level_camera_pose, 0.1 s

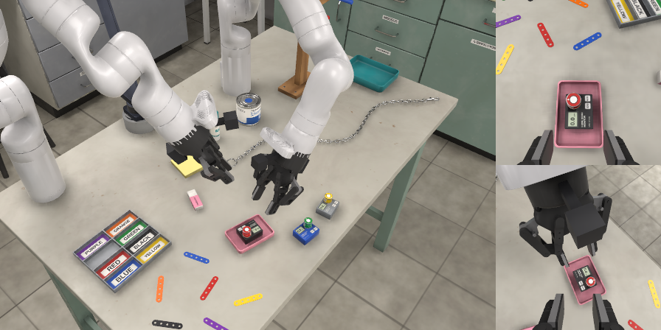R -53 667 656, 50 86 9, 18 0 -98, 27. L 38 781 675, -41 86 -29, -56 0 83, 46. Camera 886, 0 71 71, 100 0 0
R487667414550586509518500402027 L510695419459586471444500583046

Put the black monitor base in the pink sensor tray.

L511691420458586472444500583046
